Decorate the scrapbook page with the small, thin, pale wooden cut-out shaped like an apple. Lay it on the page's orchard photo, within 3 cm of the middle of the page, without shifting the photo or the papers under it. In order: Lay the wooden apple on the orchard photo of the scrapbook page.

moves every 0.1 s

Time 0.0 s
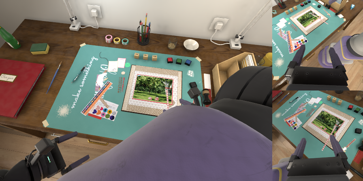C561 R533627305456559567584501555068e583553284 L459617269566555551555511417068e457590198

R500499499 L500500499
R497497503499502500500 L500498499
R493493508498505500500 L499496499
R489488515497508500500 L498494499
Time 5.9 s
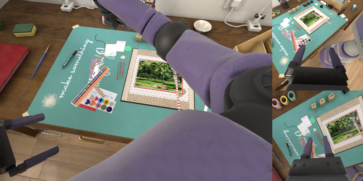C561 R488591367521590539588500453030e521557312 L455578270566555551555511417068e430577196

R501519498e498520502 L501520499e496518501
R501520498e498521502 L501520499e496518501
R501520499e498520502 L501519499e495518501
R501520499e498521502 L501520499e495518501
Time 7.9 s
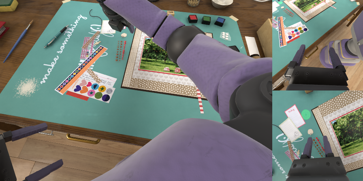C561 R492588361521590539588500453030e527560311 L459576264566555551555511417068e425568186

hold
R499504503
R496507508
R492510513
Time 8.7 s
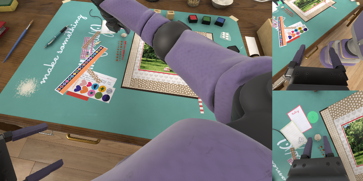C561 R488595368521590539588500453030e519557311 L459576264566555551555511417068e425568186

R501501499
hold
R501500499
hold
hold
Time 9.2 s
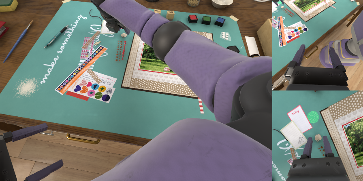C561 R488596368521590539588500453030e519557311 L459576264566555551555511417068e425568186

hold
hold
R502503500
R503506501
R502507501
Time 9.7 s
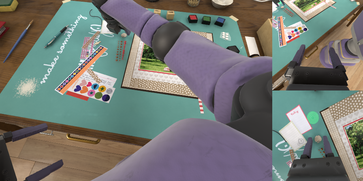C561 R488598369521590539588500453030e519557311 L459576264566555551555511417068e425568186

R502506500
R501504499
R501503498
R501502498
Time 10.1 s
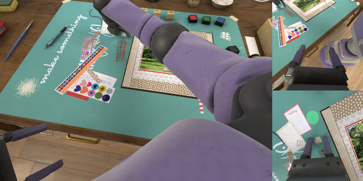C561 R488600369521590539588500453030e518558310 L459576264566555551555511417068e425568186

hold
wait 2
R501501498499500500487
hold
hold
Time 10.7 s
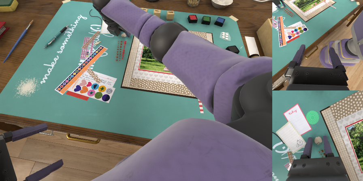C561 R488600370521590539588500453028e518557311 L459576264566555551555511417068e425568186

R502501498500500500500
hold
hold
R502499499500500500495
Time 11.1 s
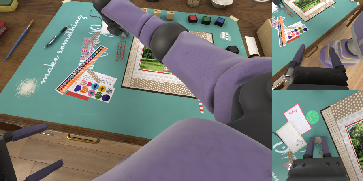C561 R488600370521590539588500453021e518558311 L459576264566555551555511417068e425568186

R502494499
R503489498
R504486496
R504489496
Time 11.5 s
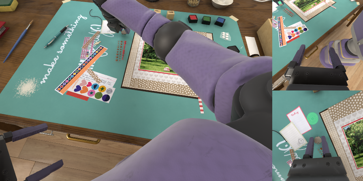C561 R489595369521590539588500453021e520557311 L459576264566555551555511417068e425568186

hold
hold
R501499499
hold
R505497496500499500500
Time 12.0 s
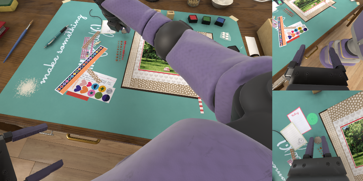C561 R489595369521590539588500453021e520557311 L459576264566555551555511417068e425568186

R511493492500498500500
R520490488500497500500
R528490483499495500500
R533491479499494500500
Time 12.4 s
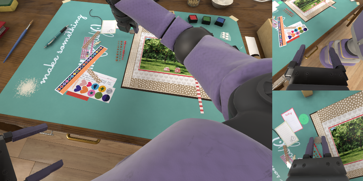C561 R497591364518590540591500458021e532561311 L459576264566555551555510417068e425568186

R537492476500494500500
R539495475500493500500
R540498475499493500500
R540502475499494500500
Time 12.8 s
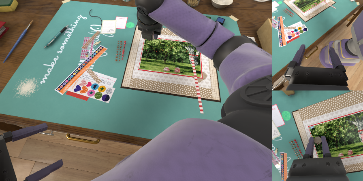C561 R513589354513589543595501468021e553562306 L459576264566555551555510417068e425568186

R539505475499494500500
R536508477499494499500
R532512480499496499500
R524515484499497500500
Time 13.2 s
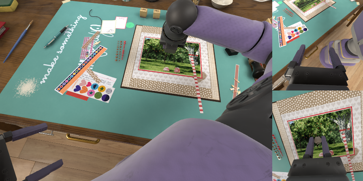C561 R529594343510590543597500477021e573553298 L459576264566555551555511417068e425568187

R514514490
R507511494
R503506497
R501503498
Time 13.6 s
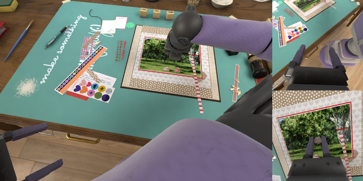C561 R532598342509590543597500477021e577548296 L459576264566555551555511417068e425568187

hold
R501500499
R501500499
hold
hold
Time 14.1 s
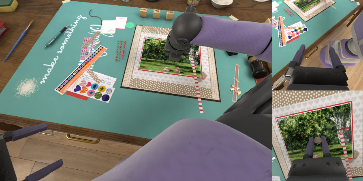C561 R532599342510590543597500477021e577549296 L459576264566555551555511417068e425568187

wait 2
R500499499
hold
R500499499
hold
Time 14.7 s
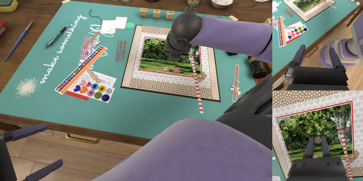C561 R531599342510590542597500477021e576549296 L459576264566555551555511417068e425568187

hold
R501499499500500500510
R501499499500500500507
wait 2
R500498498
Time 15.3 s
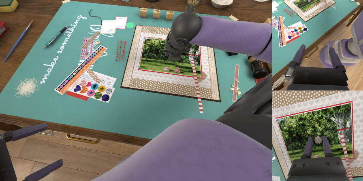C561 R531599342510590542597500477028e576550296 L459576264566555551555511417068e425568187

R500494498
R500489497501500500508
R500483494
R500477491500500500518
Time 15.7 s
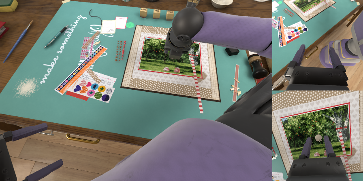C561 R531594341510590543597501477036e577546296 L459576264566555551555511417068e425568186

R498473485e502484502
R497472479499500500515e502489500
R497474475e502494499
R497478474500500500503e500495500
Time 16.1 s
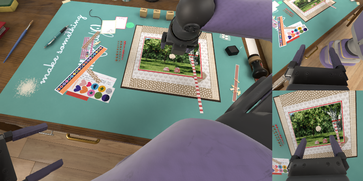C561 R529583333509590543597500478065e578541297 L459576264566555551555510417068e425568187

R497484478e501494501
R498488483
R500494490
hold
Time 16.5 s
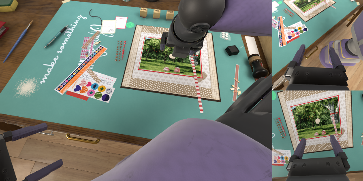C561 R528577326509590543597500478068e578539297 L459576264566555551555511417068e425568187

hold
R501499499
hold
hold
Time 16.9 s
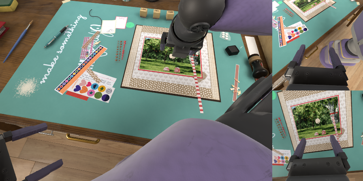C561 R527577326509590543597500478068e578538297 L459576264566555551555511417068e425568187

hold
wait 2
R502500499
hold
hold
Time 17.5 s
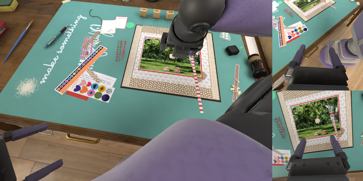C561 R528578326509590543597500478068e578539297 L459576264566555551555511417068e425568187

hold
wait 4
R502499498
hold
hold
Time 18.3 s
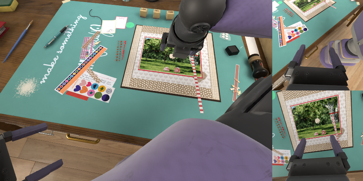C561 R528577326509590543597500478068e578540297 L459576264566555551555511417068e425568187

hold
hold
hold
R501499499
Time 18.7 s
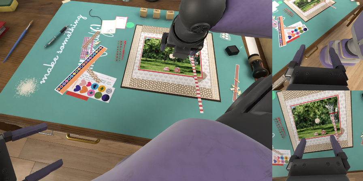C561 R528577326509590543597500478068e578540297 L459576264566555551555511417068e425568187

done
